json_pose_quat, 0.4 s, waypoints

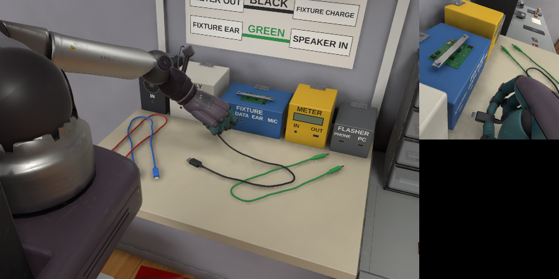R 606 -90 26, 37 -9 -92, -13 -99 4, 2, tips 16 34 106, 19 57 109, 6 45 63, -10 43 56, -22 42 51. Base. Camera -256 -306 579, 80 23 -55, 28 -96 1
{"arm": {"position": [0.606, -0.090, 0.026], "rotation": [0.033, 0.979, -0.062, 0.193], "gripper": 0.002, "thumb": [0.016, 0.034, 0.106], "index": [0.019, 0.057, 0.109], "middle": [0.006, 0.045, 0.063], "ring": [-0.010, 0.043, 0.056], "little": [-0.022, 0.042, 0.051]}, "base": [0.000, 0.000, 0.000]}

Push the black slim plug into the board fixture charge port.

{"arm": {"position": [0.610, -0.092, 0.026], "rotation": [0.040, 0.976, -0.093, 0.191], "gripper": 0.000, "thumb": [0.017, 0.041, 0.103], "index": [0.020, 0.050, 0.104], "middle": [0.006, 0.045, 0.062], "little": [-0.021, 0.042, 0.051]}}
